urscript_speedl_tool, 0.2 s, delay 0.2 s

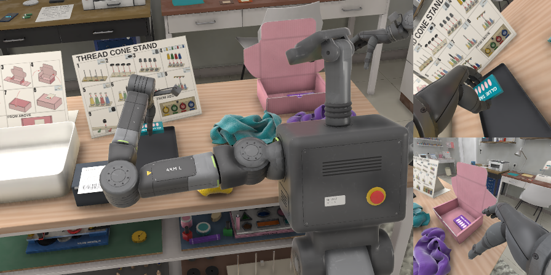R 485 682 1478, -55 81 -20, -52 -14 84, 96, tips 15 -12 123, 21 104 125, 4 107 125, -13 107 122, -28 104 102. L -229 779 1241, -5 100 -2, 16 -1 -99, 49, tips 15 -17 125, 21 -81 126, 4 -81 126, -13 -81 121, -27 -78 109. Base. Camera 856, -3 56 83, 100 5 0

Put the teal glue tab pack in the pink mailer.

speedl(in_tool([0.000, 0.000, 0.000, 0.00, 0.00, 0.00]), a=5) # right
rq_move(0) # right
set_thumb([0.000, 0.000, 0.000]) # right
set_index([0.000, 0.000, 0.000]) # right
set_middle([0.000, 0.000, 0.000]) # right
set_ring([0.000, 0.000, 0.000]) # right
set_little([0.000, 0.000, 0.000]) # right
speedl(in_tool([0.198, -0.058, -0.070, 0.00, 0.00, 0.00]), a=5) # left
rq_move(165) # left
set_thumb([0.000, 0.000, 0.000]) # left
set_index([0.000, 0.000, 0.000]) # left
set_middle([0.000, 0.000, 0.000]) # left
set_ring([0.000, 0.000, 0.000]) # left
set_little([0.000, 0.000, 0.000]) # left
set_base([0.000, 0.000, 0.00])
